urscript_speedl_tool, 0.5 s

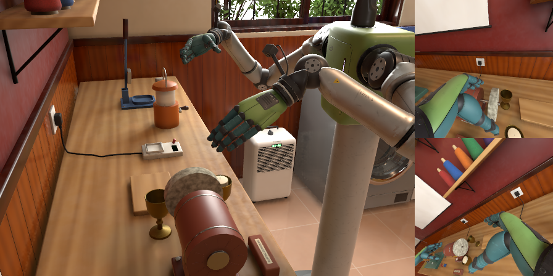R -21 270 1259, 14 24 -96, -99 7 -13, 96, tips 15 -12 123, 21 106 124, 4 106 125, -13 107 122, -28 104 102. L 53 347 755, -47 84 27, 67 15 72, 96, tips 15 12 123, 21 -106 124, 4 -106 125, -13 -107 122, -28 -104 102. Camera 642, 0 43 90, 100 0 0

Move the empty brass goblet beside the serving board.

speedl(in_tool([0.000, 0.000, 0.000, 0.00, 0.00, 0.00]), a=5) # right
rq_move(0) # right
set_thumb([0.000, 0.000, 0.000]) # right
set_index([0.000, 0.000, 0.000]) # right
set_middle([0.000, 0.000, 0.000]) # right
set_ring([0.000, 0.000, 0.000]) # right
set_little([0.000, 0.000, 0.000]) # right
speedl(in_tool([0.054, -0.028, 0.084, -0.07, -0.50, 0.19]), a=5) # left
rq_move(0) # left
set_thumb([0.000, 0.000, 0.000]) # left
set_index([0.000, 0.000, 0.000]) # left
set_middle([0.000, 0.000, 0.000]) # left
set_ring([0.000, 0.000, 0.000]) # left
set_little([0.000, 0.000, 0.000]) # left
